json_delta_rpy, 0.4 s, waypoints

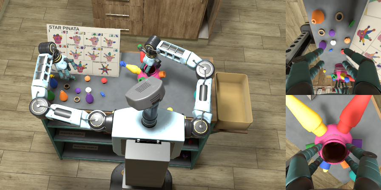R 488 4 1031, 1 0 -100, 76 -65 0, 53, tips 18 -33 130, 19 36 131, -19 36 131, -19 -33 130. L 406 434 1056, 1 -40 -92, 100 2 0, 49, tips 19 33 131, 19 -32 131, -19 -32 131, -19 32 131. Base. Camera -635 45 2566, 53 -1 -85, 5 -100 4

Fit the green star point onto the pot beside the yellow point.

{"right": {"position": {"x": -0.5, "y": 0.3, "z": -5.1}, "rotation": {"roll": -0.1, "pitch": 0.4, "yaw": 0.2}, "grip": 0.35, "thumb": {"thumb_x": -0.9, "thumb_y": 10.2, "thumb_z": -0.9}, "index": {"index_x": 2.0, "index_y": -22.1, "index_z": -4.1}, "middle": {"middle_x": 2.0, "middle_y": -21.9, "middle_z": -4.2}, "ring": {"ring_x": 2.0, "ring_y": 18.1, "ring_z": -3.1}}, "left": {"position": {"x": -48.7, "y": 103.5, "z": -25.4}, "rotation": {"roll": 20.1, "pitch": 1.0, "yaw": 2.9}, "thumb": {"thumb_x": 0.0, "thumb_y": 0.7, "thumb_z": 0.5}, "index": {"index_x": 0.0, "index_y": 0.0, "index_z": 0.1}, "middle": {"middle_x": 0.0, "middle_y": -0.2, "middle_z": 0.0}, "ring": {"ring_x": 0.0, "ring_y": 0.1, "ring_z": -0.1}}, "base": {"forward": 0.4, "left": 0.4, "turn_left": 0.0}}
